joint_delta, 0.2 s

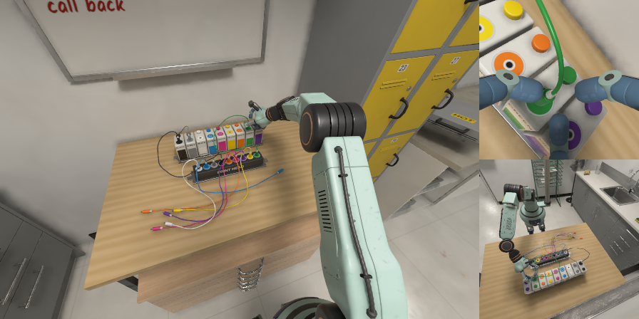R joints 18 47 65 66 38 0, 775 -114 149, 72 34 -61, 43 -90 2, 30, tips 0 -23 133, 20 12 133, -19 11 132. Torso joints 291. Base. Camera 49 184 646, 68 -23 -70, -32 -95 0

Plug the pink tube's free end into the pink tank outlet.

R502460533482510459501t500499500i501501500m500500500 B500500500
